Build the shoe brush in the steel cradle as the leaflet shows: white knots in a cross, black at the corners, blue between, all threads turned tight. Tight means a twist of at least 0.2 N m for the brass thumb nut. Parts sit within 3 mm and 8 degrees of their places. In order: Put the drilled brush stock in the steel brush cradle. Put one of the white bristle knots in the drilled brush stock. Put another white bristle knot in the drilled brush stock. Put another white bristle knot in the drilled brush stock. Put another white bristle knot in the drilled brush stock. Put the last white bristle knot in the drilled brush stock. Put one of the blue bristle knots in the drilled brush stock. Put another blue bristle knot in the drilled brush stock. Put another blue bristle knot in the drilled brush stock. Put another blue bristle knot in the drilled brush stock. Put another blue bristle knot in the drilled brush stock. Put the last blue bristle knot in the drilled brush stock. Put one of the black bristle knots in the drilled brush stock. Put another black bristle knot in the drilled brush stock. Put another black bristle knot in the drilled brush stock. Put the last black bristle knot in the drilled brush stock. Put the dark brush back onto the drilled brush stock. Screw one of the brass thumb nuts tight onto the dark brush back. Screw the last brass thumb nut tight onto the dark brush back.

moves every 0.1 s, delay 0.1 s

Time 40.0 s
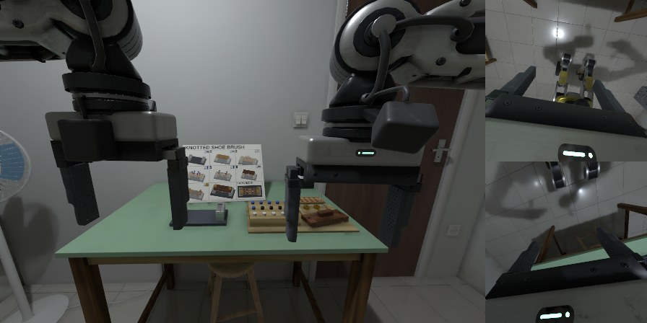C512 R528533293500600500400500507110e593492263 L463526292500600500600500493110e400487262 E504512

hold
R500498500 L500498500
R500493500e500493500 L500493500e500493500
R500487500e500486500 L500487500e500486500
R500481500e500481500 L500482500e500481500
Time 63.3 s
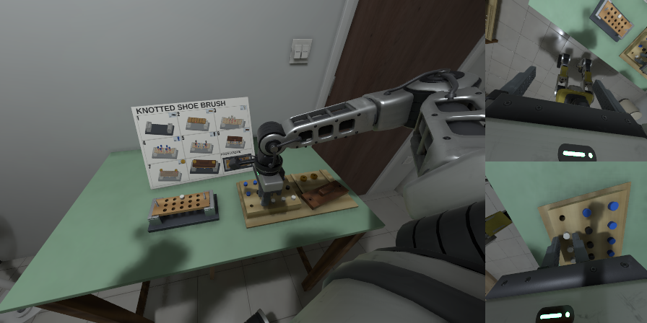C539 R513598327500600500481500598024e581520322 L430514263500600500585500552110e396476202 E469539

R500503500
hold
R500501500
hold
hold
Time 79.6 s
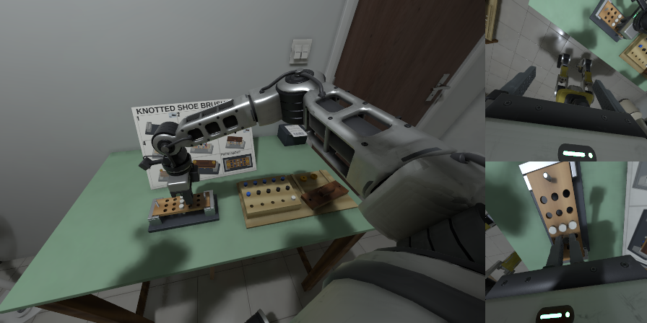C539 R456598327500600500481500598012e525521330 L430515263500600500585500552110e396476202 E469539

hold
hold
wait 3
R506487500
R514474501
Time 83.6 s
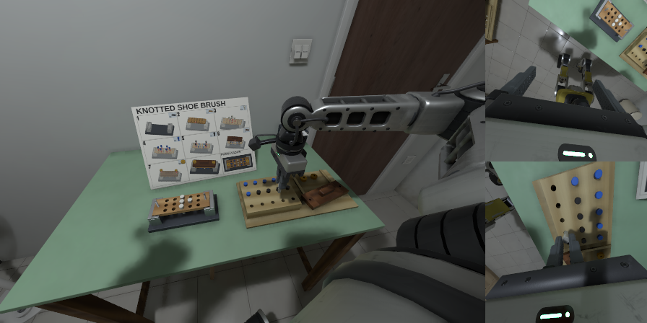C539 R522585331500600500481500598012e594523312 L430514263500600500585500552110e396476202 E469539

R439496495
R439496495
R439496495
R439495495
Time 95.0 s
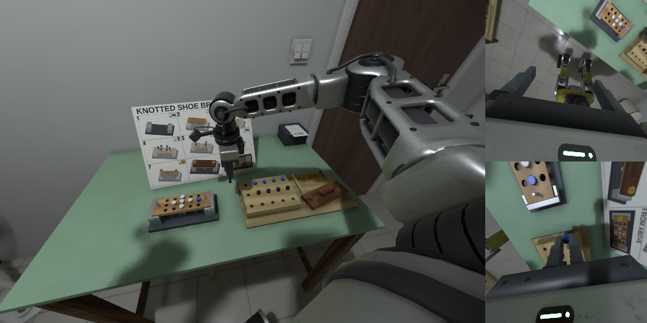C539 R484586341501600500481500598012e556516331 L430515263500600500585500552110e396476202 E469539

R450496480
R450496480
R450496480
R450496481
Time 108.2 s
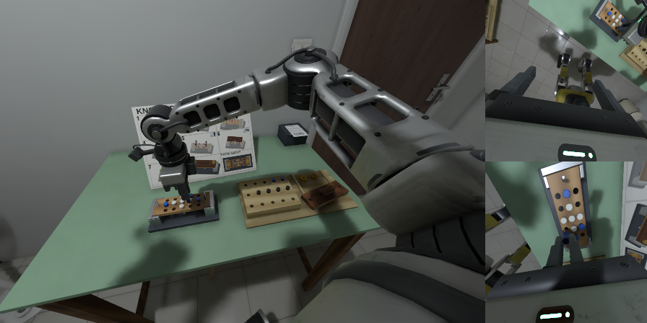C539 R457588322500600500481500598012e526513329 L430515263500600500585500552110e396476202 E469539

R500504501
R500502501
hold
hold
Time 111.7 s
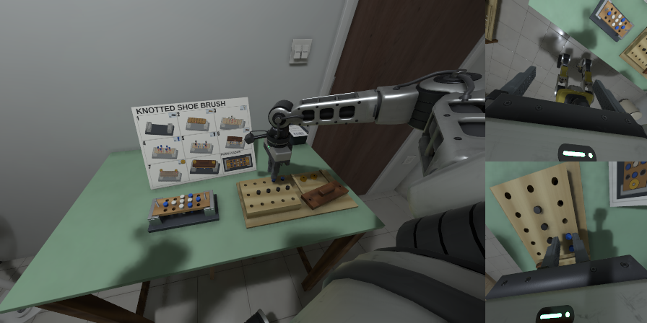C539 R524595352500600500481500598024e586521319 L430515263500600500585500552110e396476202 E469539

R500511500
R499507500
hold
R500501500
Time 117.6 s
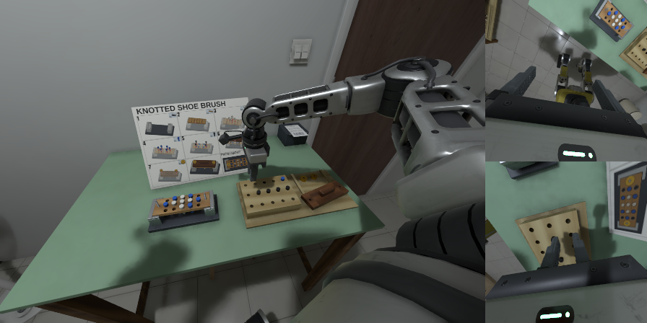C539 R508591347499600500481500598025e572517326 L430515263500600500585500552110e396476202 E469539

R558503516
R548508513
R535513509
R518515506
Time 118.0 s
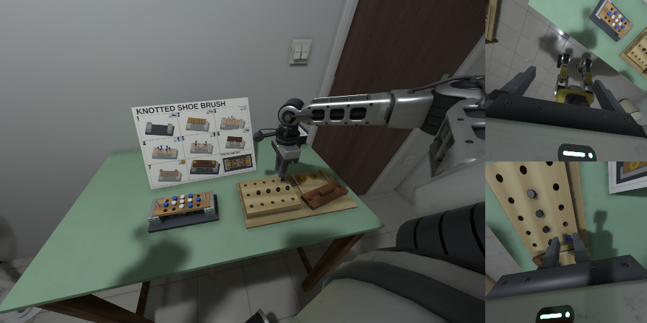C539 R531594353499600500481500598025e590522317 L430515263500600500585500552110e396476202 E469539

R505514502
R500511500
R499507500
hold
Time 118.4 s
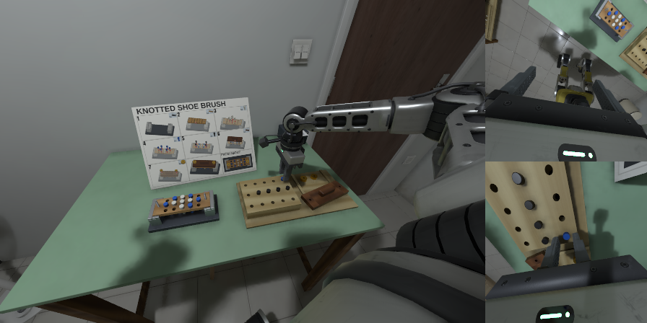C539 R534600354500600500481500598025e591524315 L430515263500600500585500552110e396476202 E469539

R500501500
hold
hold
R500505500
R500510500500500500475
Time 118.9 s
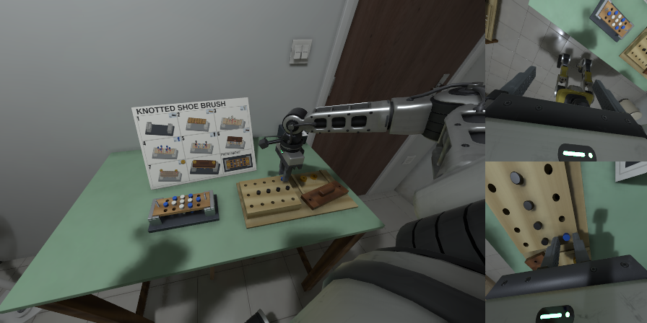C539 R534600354500600500481500598025e591524316 L430515263500600500585500552110e396476202 E469539

R500508500
hold
hold
R500499500
R500480500
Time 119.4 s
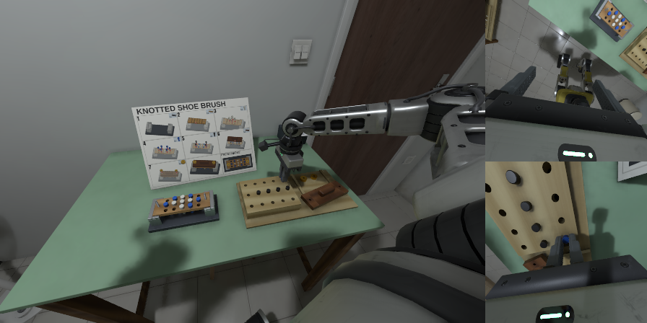C539 R534602355500600500481500598012e591525316 L430515263500600500585500552110e396476202 E469539

R497460499
R485459494
R469471488
R455483483e474486518
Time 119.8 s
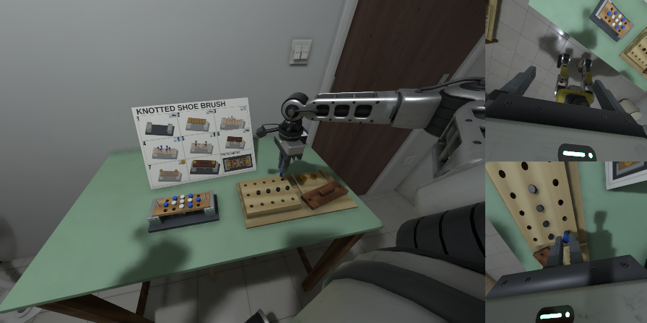C539 R529588353500600501481499598012e591523315 L430515263500600500585500552110e396476202 E469539

R446492479e464484522
R443495478e458485522
R443495478e455488520
R443495478e453489517
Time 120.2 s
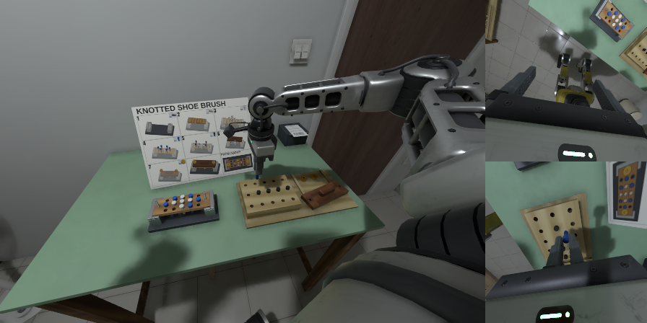C539 R506584344501600500481500598012e577516324 L430515263500600500585500552110e396476202 E469539

R443496478e450491514
R443496478e447493510
R443495478e446494506
R443495478e445496502
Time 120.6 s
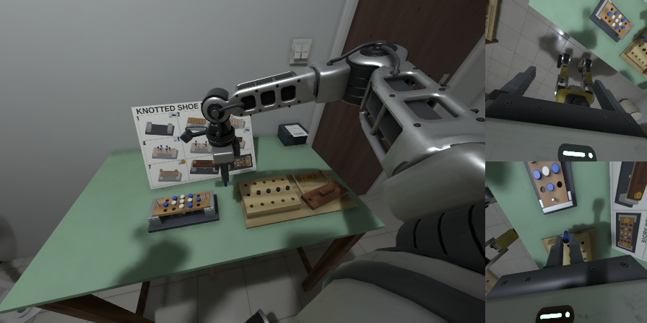C539 R484582335501600500481500598012e554512330 L430515263500600500585500552110e396476202 E469539

R443496478e445498498
R444496478e445499493
R447499480e448500489
R459508484e459506490
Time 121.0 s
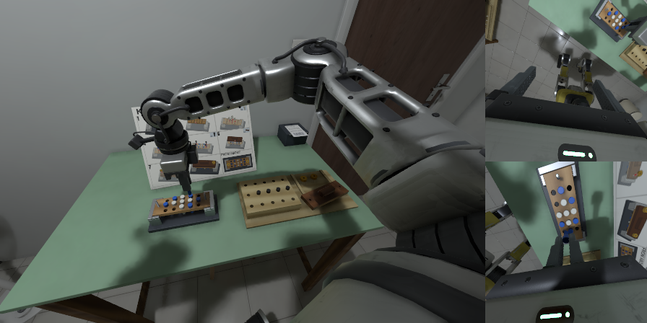C539 R459580325501600500481500598012e529511329 L430515263500600500585500552110e396476202 E469539

R473517490
R487519496
R496516500
R500511500
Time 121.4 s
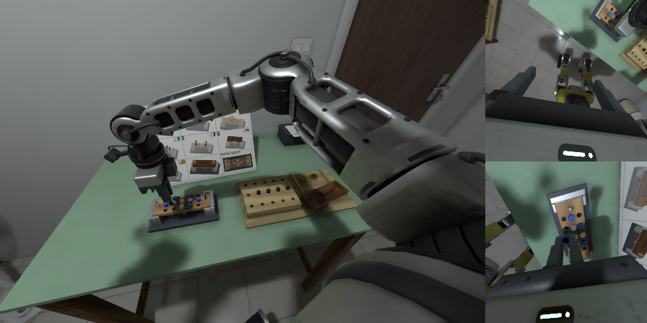C539 R445587320500600500481500598012e515514326 L430515263500600500585500552110e396476202 E469539

R501506500
R500503500
hold
hold
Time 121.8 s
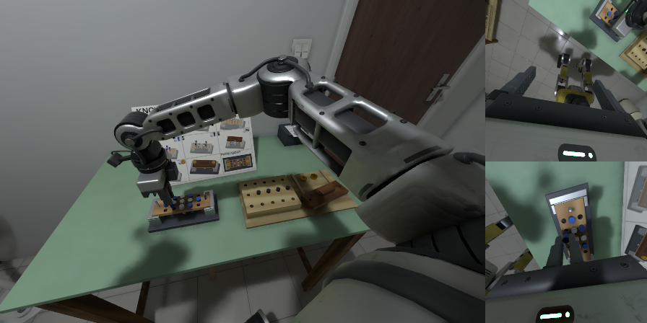C539 R445589320500600500481500598012e515516326 L430515263500600500585500552110e396476202 E469539

hold
R501503500
R501508500
R500514500
R500518500
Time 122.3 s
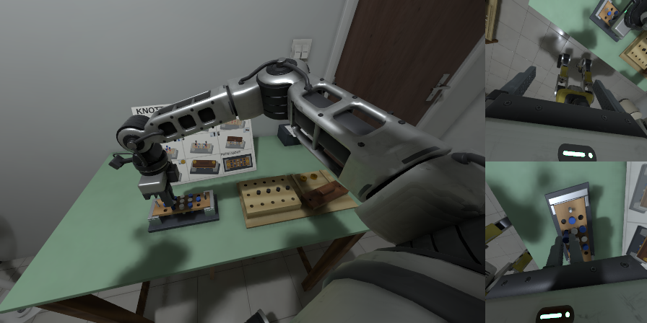C539 R446591320500600500481500598012e515517326 L430515263500600500585500552110e396476202 E469539

R500514500
R500508500500500500512
hold
hold
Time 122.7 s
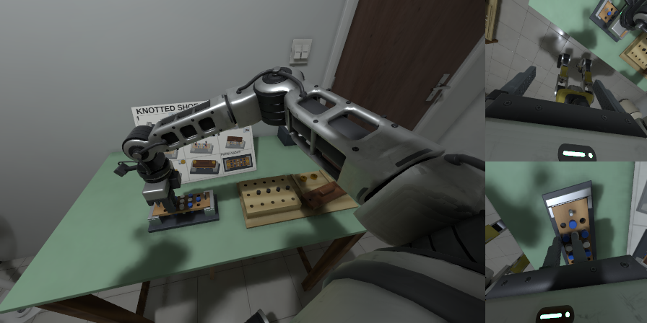C539 R446597320500600500481500598025e514520326 L430515263500600500585500552110e396476202 E469539

hold
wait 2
R507488502
R517478505
R534482510
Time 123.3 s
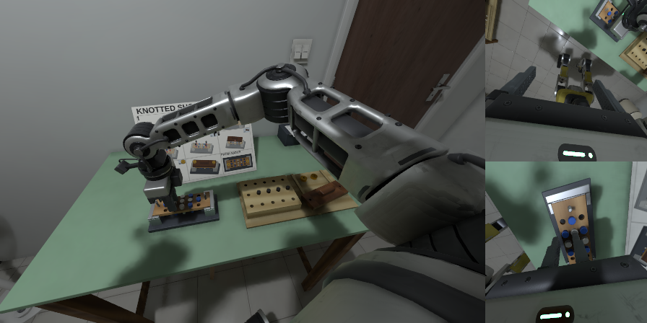C539 R447595320500600500481500598024e516519327 L430515263500600500585500552110e396476202 E469539

R550493514
R560500517
R562502518e561496505
R563503517e562496499
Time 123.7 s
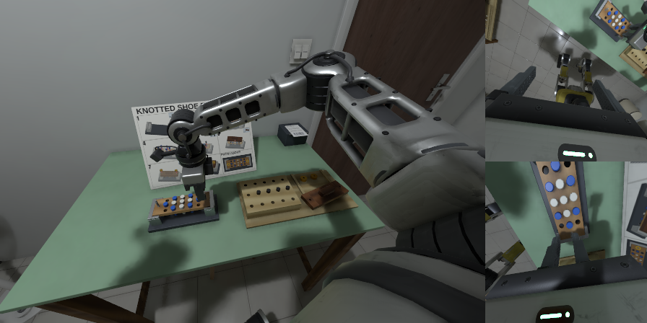C539 R467590326500600501481499598024e536515331 L430515263500600500585500552110e396476202 E469539

R563502517
R563502517
R561504517
R549509514
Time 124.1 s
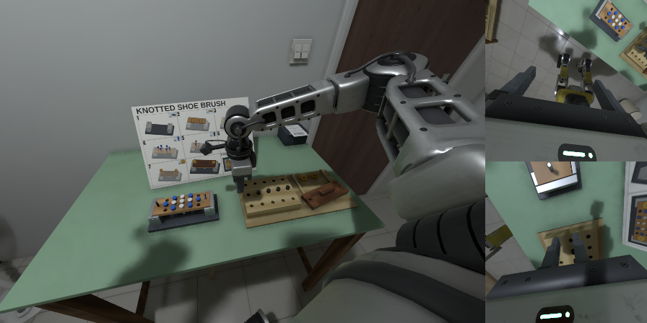C539 R498591335500600500481500598024e563515329 L430514263500600500585500552110e396476202 E469539

R535514510
R519516505
R506515502
R500511501
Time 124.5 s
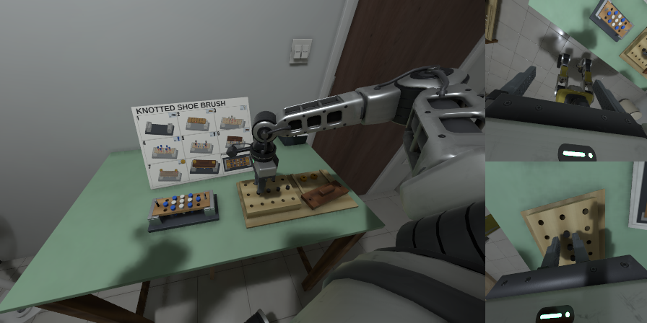C539 R510596338500600500481500598024e578519324 L430514263500600500585500552110e396476202 E469539

R500507500
R500503500
hold
hold
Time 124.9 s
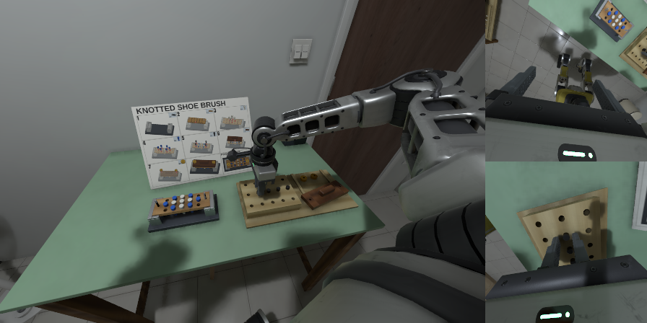C539 R511600338500600500481500598024e577521324 L430514263500600500585500552110e396476202 E469539

R499506500e496498502
R499510500500500500475
R500508500
hold
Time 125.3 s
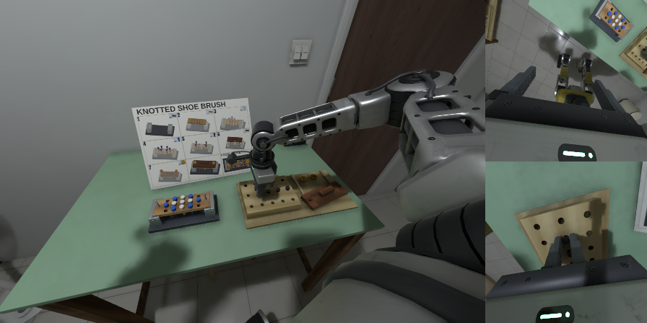C539 R510603338500600500481500598013e576521325 L430515263500600500585500552110e396476202 E469539

hold
R501499499
R501480499
R497460500
R482461498
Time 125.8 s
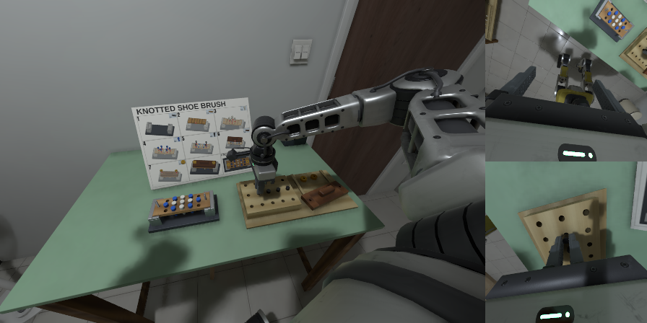C539 R511599338500600500481500598012e577520324 L430515263500600500585500552110e396476201 E469539

R466474496
R455486495e459486514
R452492495e455487512
R451494495
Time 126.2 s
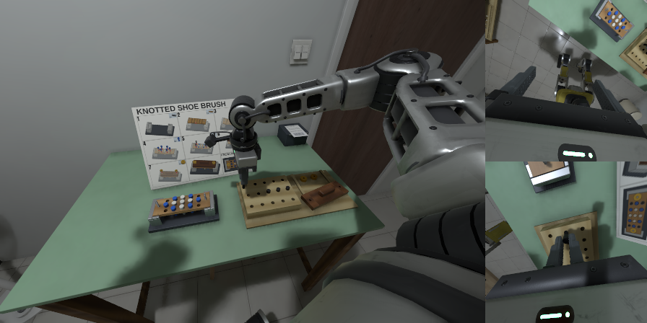C539 R495586336501600500481500598012e567514328 L430515263500600500585500552110e396476202 E469539

R450495494
R450495494
R452496494
R458501495
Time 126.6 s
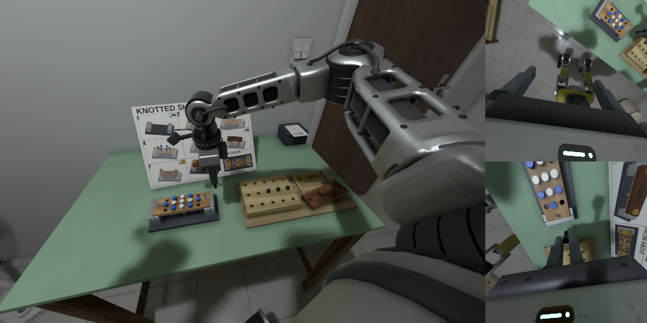C539 R476584334501600500481500598012e545511331 L430514263500600500585500552110e396476202 E469539

R467506497500500501500
R482510499
R494512500
R500511500
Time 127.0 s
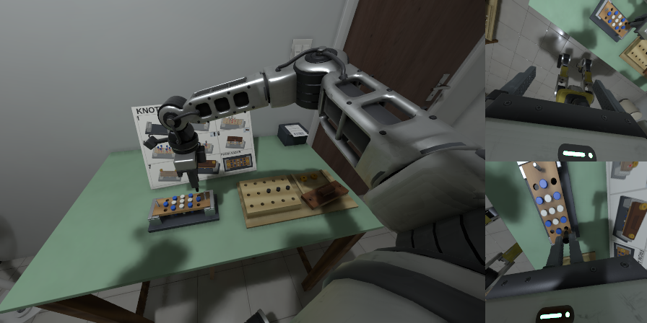C539 R461587332500600500481500598012e532513330 L430514263500600500585500552110e396476202 E469539

R500507500
R500504500
hold
hold
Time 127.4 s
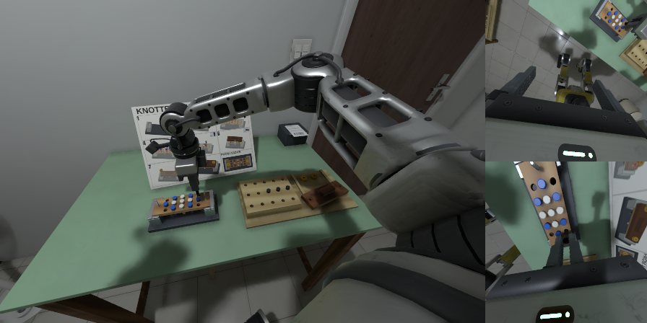C539 R461589332500600500481500598012e531515331 L430514263500600500585500552110e396476202 E469539

hold
R501504500
R501509500
R500515500
R499517500e496505500
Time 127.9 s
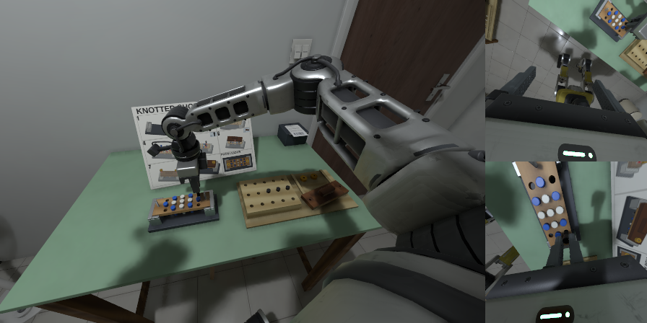C539 R462592332500600500481500598012e531516331 L430514263500600500585500552110e396476202 E469539

R500513500
R500506500500500500512
hold
hold
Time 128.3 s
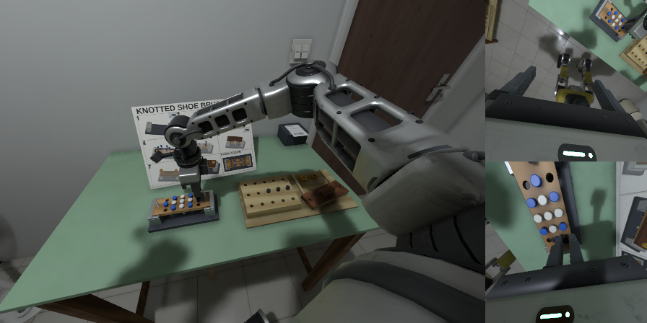C539 R461597332500600500481500598024e530518331 L430514263500600500585500552110e396476202 E469539

R500500500
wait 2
R502486500
R506473500
R522473503
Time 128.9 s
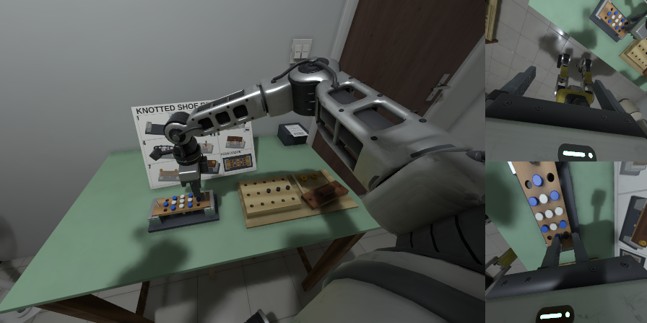C539 R462593332500600500481500598024e530517331 L430514263500600500585500552110e396476202 E469539

R540482505
R553494507
R558505508
R560509507e557502492
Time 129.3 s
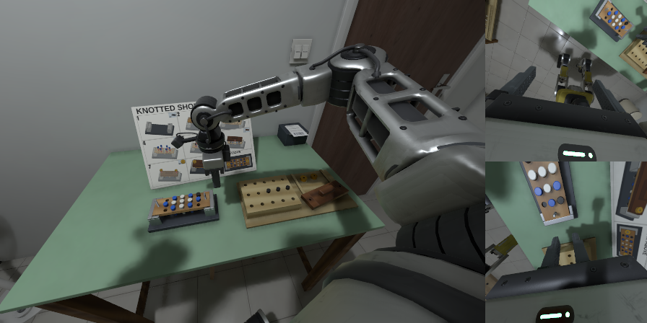C539 R481587335500600500481500598024e547513331 L430514263500600500585500552110e396476202 E469539

R560509507
R559509508
R557510507
R547512505
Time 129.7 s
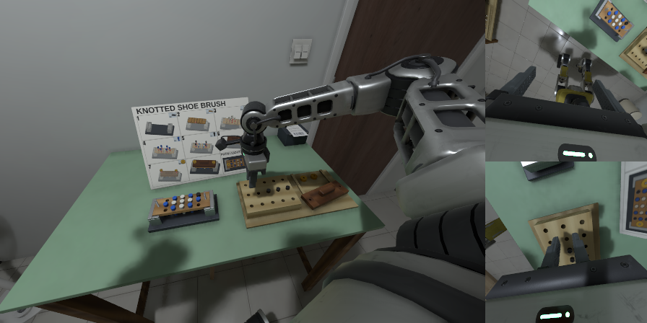C539 R504590338499600500481500598024e572516326 L430514263500600500585500552110e396476202 E469539

R533515504
R517516502
R505514501
R501510501
